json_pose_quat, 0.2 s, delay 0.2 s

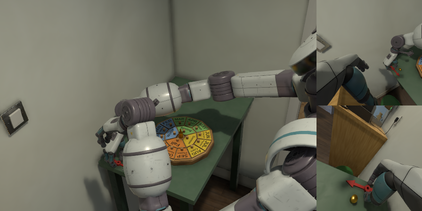R 845 49 22, 0 0 -100, 16 99 0, 12, tips 21 35 153, 23 80 155, 9 54 92. L 673 188 314, 0 0 -100, -100 0 0, 119, tips 21 14 152, 30 -130 154, 6 -130 154. Base. Camera 45 870 1205, 43 -66 -62, -86 -50 -8
{"right": {"position": [0.845, 0.049, 0.022], "rotation": [0.002, 0.078, 0.997, -0.002], "gripper": 0.012, "thumb": [0.021, 0.035, 0.153], "index": [0.023, 0.080, 0.155], "middle": [0.009, 0.054, 0.092]}, "left": {"position": [0.673, 0.188, 0.314], "rotation": [0.000, 0.707, -0.707, 0.000], "gripper": 0.119, "thumb": [0.021, 0.014, 0.152], "index": [0.030, -0.130, 0.154], "middle": [0.006, -0.130, 0.154]}, "base": [0.000, 0.000, 0.000]}

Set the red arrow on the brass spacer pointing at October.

{"right": {"position": [0.845, 0.050, 0.018], "rotation": [0.002, 0.078, 0.997, -0.001], "gripper": 0.008, "thumb": [0.022, 0.037, 0.153], "index": [0.024, 0.074, 0.155]}, "left": {"position": [0.674, 0.188, 0.315]}}
